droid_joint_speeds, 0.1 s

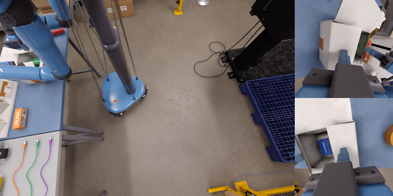R joints -10 9 109 8 -104 14, 513 -108 1000, 21 17 -96, 0 -98 -18, 0. L joints -2 8 104 37 -96 14, 512 68 1002, 17 -61 -77, -1 -78 62, 0. Torso joints 786. Base. Camera -276 674 1692, -2 -33 -94, -98 17 -4

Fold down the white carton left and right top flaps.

[-0.10, -0.06, -0.20, -0.05, 0.28, 0.04, 0.73, -0.03, -0.06, -0.26, 0.00, 0.27, -0.16, 1.00, 0.000, 0.000, 0.000, 0.00]
